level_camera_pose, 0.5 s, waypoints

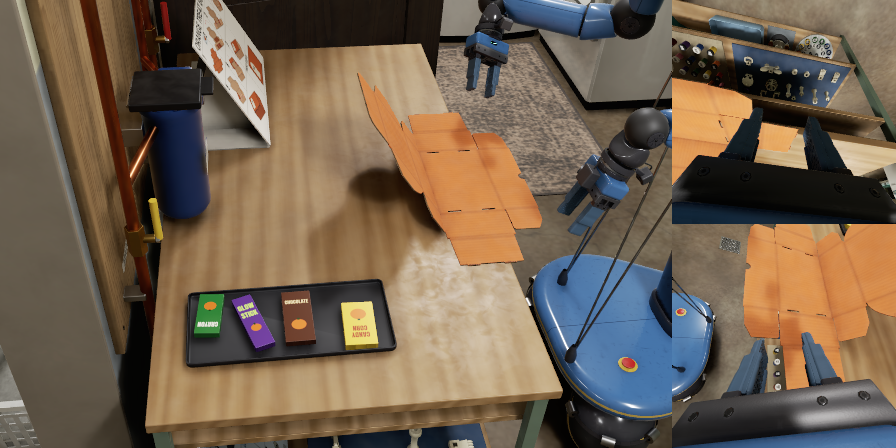R 354 949 1619, -17 62 -77, -88 -45 -17, 44. L 472 975 1175, -43 90 -5, 12 0 -99, 52. Base. Camera 1822, 1 65 76, 100 -1 0
R589737655483562423412455483044 L618744544457590495512500401052 B500500500

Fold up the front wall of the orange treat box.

R578736639495583445439454435052 L622746558442581493512500401052
